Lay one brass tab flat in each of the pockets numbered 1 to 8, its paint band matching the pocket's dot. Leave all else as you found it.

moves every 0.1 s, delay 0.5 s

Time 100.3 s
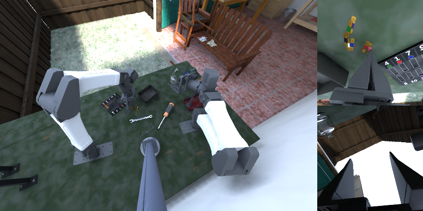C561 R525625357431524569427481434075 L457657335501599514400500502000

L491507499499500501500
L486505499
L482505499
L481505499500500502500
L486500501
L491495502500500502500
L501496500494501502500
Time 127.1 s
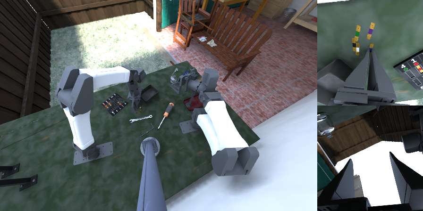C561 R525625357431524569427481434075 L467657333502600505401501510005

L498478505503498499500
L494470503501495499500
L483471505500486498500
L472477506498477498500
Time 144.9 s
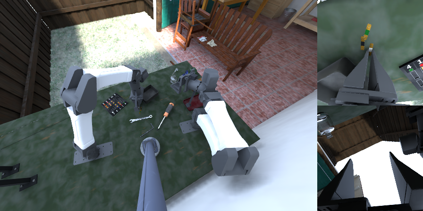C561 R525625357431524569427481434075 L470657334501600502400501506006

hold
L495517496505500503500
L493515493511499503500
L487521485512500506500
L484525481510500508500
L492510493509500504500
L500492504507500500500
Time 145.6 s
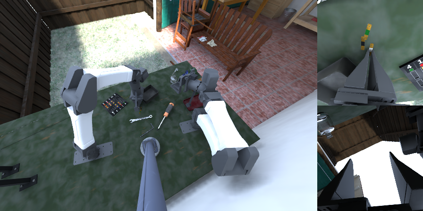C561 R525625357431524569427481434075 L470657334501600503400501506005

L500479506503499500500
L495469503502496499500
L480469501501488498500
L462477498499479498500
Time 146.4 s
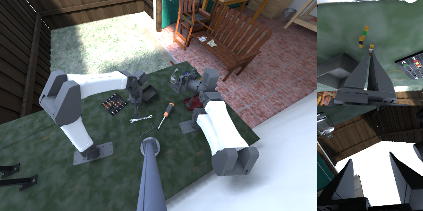C561 R525625357431524569427481434075 L468651333500597525400500502005

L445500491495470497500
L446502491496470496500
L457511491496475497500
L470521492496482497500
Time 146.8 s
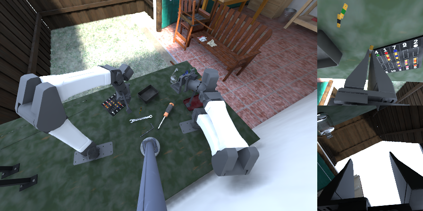C561 R525625357431524569428481434075 L449646332495598520406502467005

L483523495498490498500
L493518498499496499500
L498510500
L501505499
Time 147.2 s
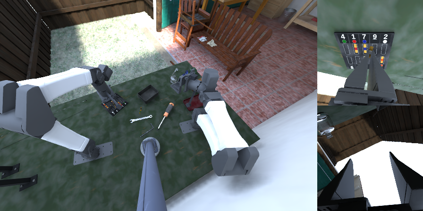C561 R525625357431524569427481434075 L429647329492599512425502434005

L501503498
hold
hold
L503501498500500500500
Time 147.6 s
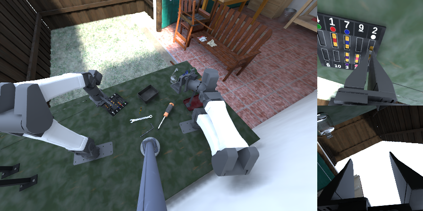C561 R525625357431524569427481434075 L422654328492599509434502425005

L505501496501500500500
L504502496
L503502497
L501502499500500500500
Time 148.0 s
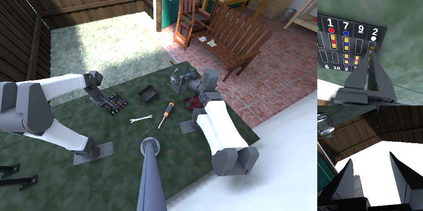C561 R525625357431524569427481434075 L422655328492599509434501425005

hold
hold
L500499502500501500500
L499498503
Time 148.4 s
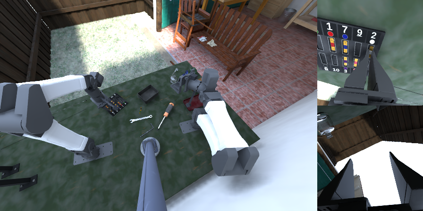C561 R525625357431524569427481434075 L424656327492599509434502425005

L499499502
L499501501
L500502500
L500502500
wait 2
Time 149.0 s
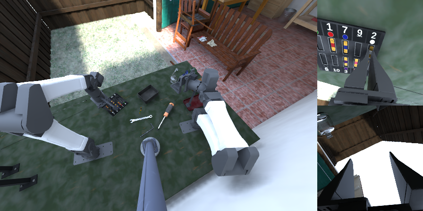C561 R525625357431524569427481434075 L423655327493599509433501426005

L500501499499500500510
L500501499499500500507
hold
hold
hold
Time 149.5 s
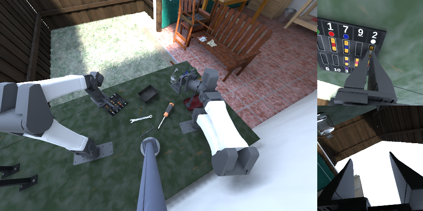C561 R525625357431524569427481434075 L423656327493599509433502426005

hold
L502487501501501499500
L508475502501504499500
L525474504500511499500
L543484504498519498500
L556493503497525498500
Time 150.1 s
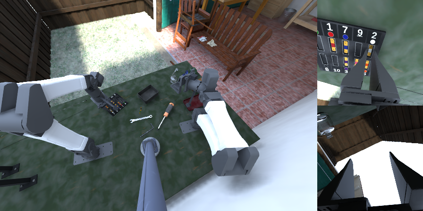C561 R525625357431524569427481434075 L423656327493599509433502426012

L558498503497526498500
L559500503497527498500
L558500503497527498500
L559500503497527499500
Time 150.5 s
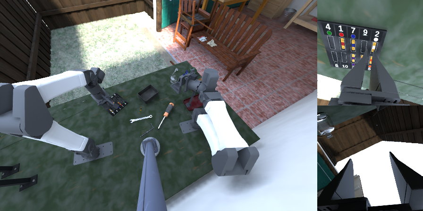C561 R525625357431524569428481434075 L432648328495599509424502435012

L558501503497526500500
L549509502497522500500
L535518500497516500500
L520522497
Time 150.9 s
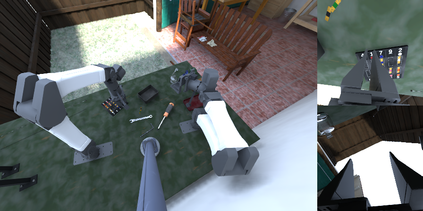C561 R525625357431524569427481434075 L454648330501600507407503464012

L507519497498504501500
L502511498
L500506499
hold
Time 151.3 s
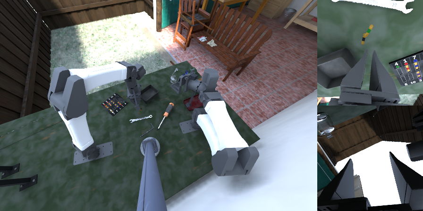C561 R525625357431524569427481434075 L472651331503600503400503492012

hold
L499506499499500500500
L498508500499499500500
L499510500
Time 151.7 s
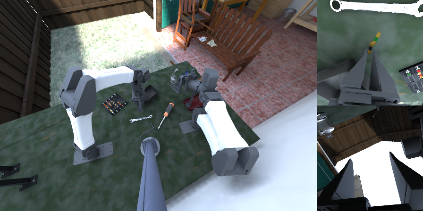C561 R525625357431524569427481434075 L474655331502600502400502495012

L498510500500500501500
L497511500500500502500
L496514500
L494517501499499503500
L494520500
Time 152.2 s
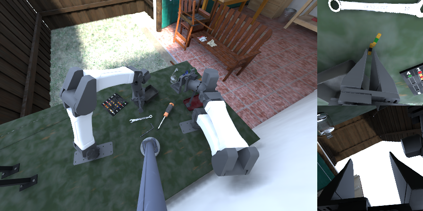C561 R525625357431524569427481434075 L474657331502600502400502494012

L494520500499500504500
hold
L494520500
hold
L493520501499499504496
L494521500
hold
L494521500499499504497
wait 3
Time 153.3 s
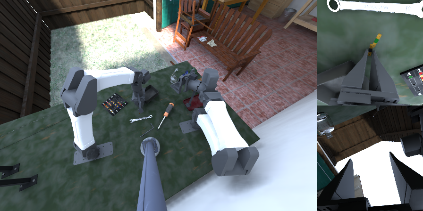C561 R525625357431524569427481434075 L474657331502600502400502495007

L494521500
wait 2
L495517497506500504500
L494515494512500505500
L487521487513500508500
L483525482510500510500
L490510491508500506500
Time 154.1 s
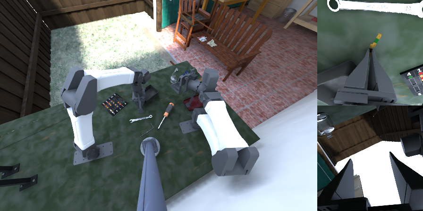C561 R525625357431524569427481434075 L474657331502600502400502494005

L497492502506499502500
L497479504503498500500
L494468505501497499500
L482467514500490498500
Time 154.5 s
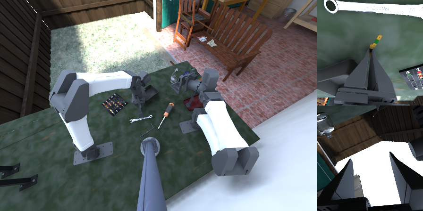C561 R525625357431524569427481434075 L475656331501597523400503494005

L467475524499481497500
L455489527497475498500
L450500525494474498500
L450502523494474498500
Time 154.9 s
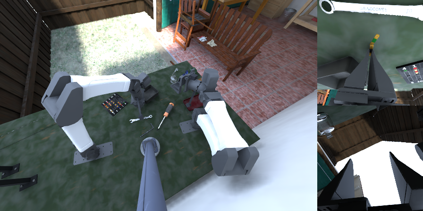C561 R525625357431524569427481434075 L472652331498597526400500492005

L449502524494473497500
L450501524495473497500
L452503522495474496500
L460512517495479497500
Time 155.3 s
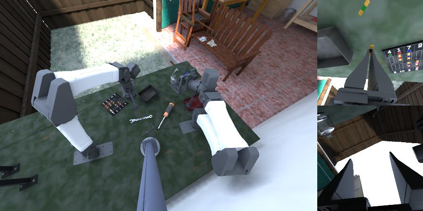C561 R525625357431524569427481434075 L457647340494598521406502465005

L471521512496485498500
L483522506498491499500
L493518502
L498511500
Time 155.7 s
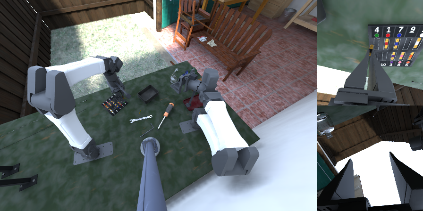C561 R525625357431524569427481434075 L438647349492599513424503435005

L500506499
hold
hold
L501504498498500499500
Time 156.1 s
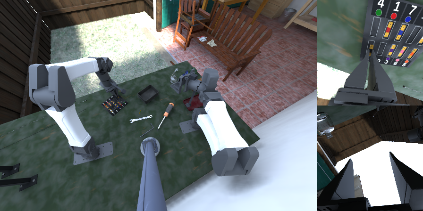C561 R525625357431524569427481434075 L431654353493599509434502425005

L501505499
L501504499
hold
hold
L500498502501500500500
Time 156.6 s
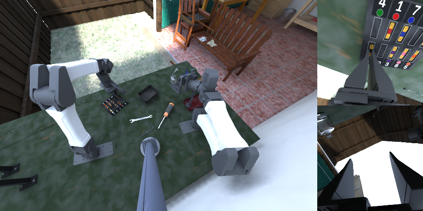C561 R525625357431524569427481434075 L430655353493599509434502425005

L499496503502500500500
L498497503
L500500501501501500500
hold
L499500500500500500500
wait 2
L499499500500500500510
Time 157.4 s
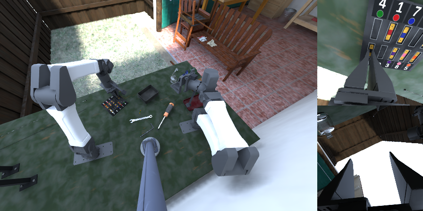C561 R525625357431524569427481434075 L431656353493599509433502426005

L499499500500500500507
hold
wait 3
L503485500501502500500
L510473497501506499500
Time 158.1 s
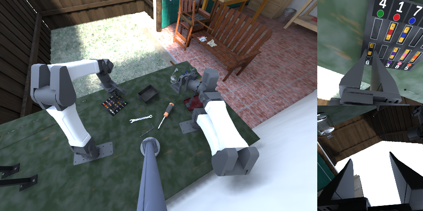C561 R525625357431524569427481434075 L430656353493599509433502425012

L523473487500515499500
L537484476499525499500
L545493470498532498500
L547498468497534498500
L547500468497534499500
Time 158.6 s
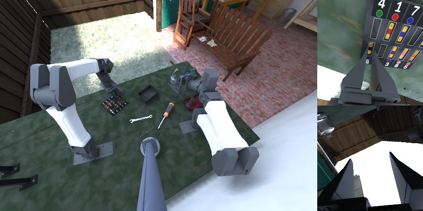C561 R525625357431524569427481434075 L432652352494599509431502427012

L547501469497533500500
L547500468496534500500
L546502468496533501500
L540510473497529501500
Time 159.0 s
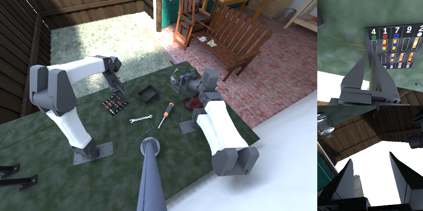C561 R525625357431524569427481434075 L448648343499600508410503457012

L531519478497522501500
L518521486498513501500
L508518492499506500500
L502511496
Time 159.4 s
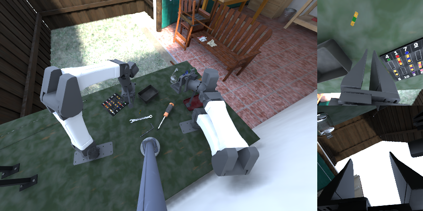C561 R525625357431524569427481434075 L465648331502600504400502499012

L500506498
hold
hold
L498506499
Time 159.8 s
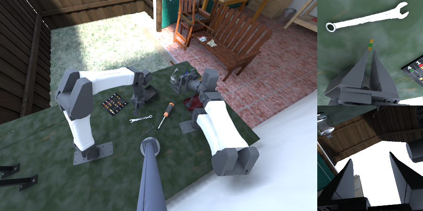C561 R525625357431524569427481434075 L474654326502600502402502519012

L496508500
L497510500499501501500
L498510500
L498511500499500501500
L496513501499500502500
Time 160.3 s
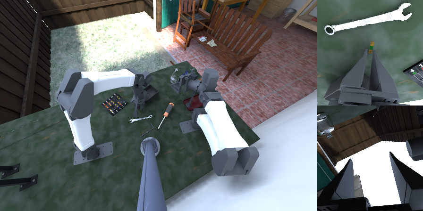C561 R525625357431524569428481434075 L474655326502600502402502520012

L496516500
L495519500499500503500
hold
hold
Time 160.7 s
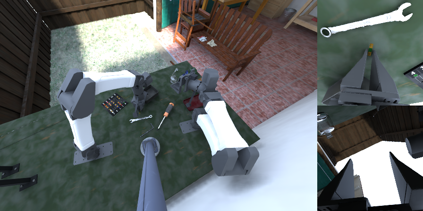C561 R525625357431524569427481434075 L473657326502600502402501520012

L495519500499500503496
hold
L494519501499500503497
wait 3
L495516497506500502500
L493514494512500501500
L486519487513500503500
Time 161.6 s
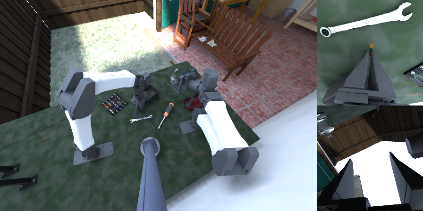C561 R525625357431524569427481434075 L473657326502600502402501520005

L483523483510500505500
L492508494509500502500
L499490505507499499500
L499478508504497499500
L495469508502494499500
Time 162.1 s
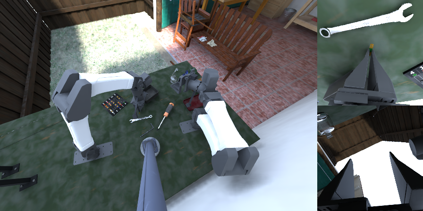C561 R525625357431524569427481434075 L473657325504599513402501520005

L485471515500485499500
L474481522498475498500
L466491524496469498500
L463495523495467498500
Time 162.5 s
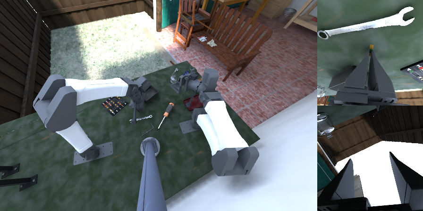C561 R525625357431524569427481434075 L472655326506596526402501519005

L464498522495467498500
L463501522495467498500
L462502522494467497500
L463502521495467497500
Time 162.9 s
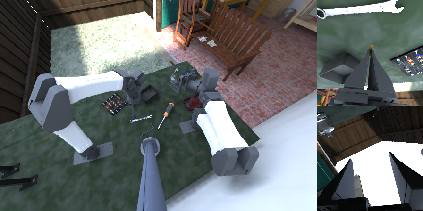C561 R525625357431524569427481434075 L465648331500597524400501497005

L467510518496471497500
L474519514496477497500
L485521508497486498500
L493519502498493499500
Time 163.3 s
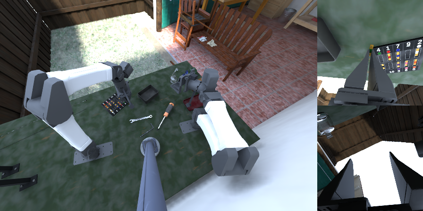C561 R525625357431524569427481434075 L451647339494598517411502455005

L498512499
hold
hold
hold
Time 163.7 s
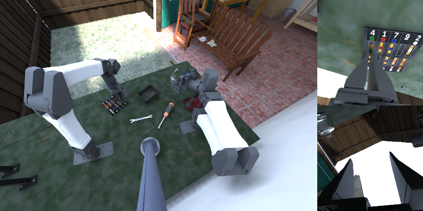C561 R525625357431524569427481434075 L440651346494599510431503427005

L502502499501500500500
L503502499
L502501499501500500500
hold
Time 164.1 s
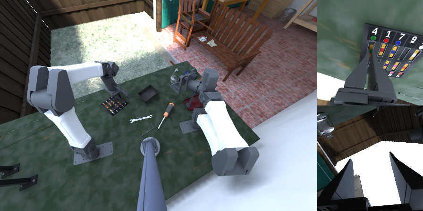C561 R525625357431524569427481434075 L439655346493599509434502425005

hold
hold
L501499500501500500510
L501499499501500500507
hold
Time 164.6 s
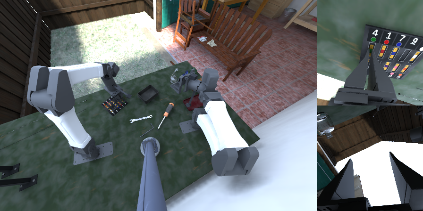C561 R525625357431524569427481434075 L439655346493599510433503425005

L500499500
hold
hold
L501491501501500500540
L500482501501500500540
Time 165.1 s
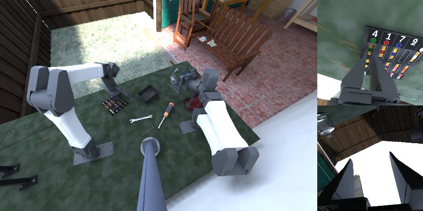C561 R525625357431524569427481434075 L439655346493599510433503425012

L499472501502501500540
L498466499503503502540
L488464491507507507523
L476467483512510513500
L468470478517513516500
L465474475518515517500
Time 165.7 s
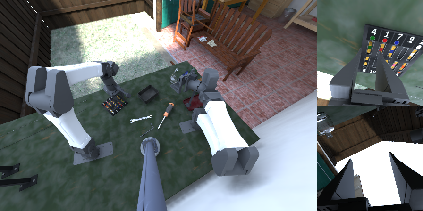C561 R525625357431524569427481434075 L439651346493599510433503426052

L463477474519515516500
L462479474519514515500
L464479474520515514500
L465479475520514513500
